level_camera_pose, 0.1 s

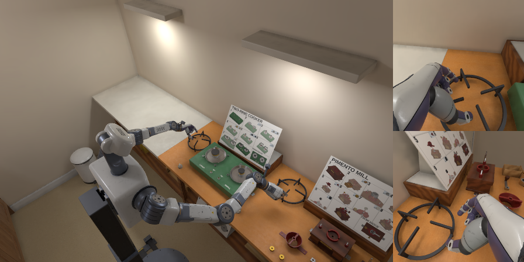R 355 1345 933, 43 82 39, 67 0 -74, 36, tips 15 11 124, 15 82 126, 6 43 74, -10 40 66, -22 40 59. L -169 1369 1529, 53 81 -23, -40 0 -92, 47, tips 15 -4 124, 15 -89 125, 6 -44 74, -10 -41 66, -21 -39 60. Base. Camera 2323, -7 66 75, 99 11 0
R589836483543582539567500426036t500500500i500500500m500500500r500500500l500500500 L458842632553581477460500408047t500500500i500500500m500500500r500500500l500500500 B500500500

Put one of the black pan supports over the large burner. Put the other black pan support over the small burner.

R589836483543582539567500426037l500500499
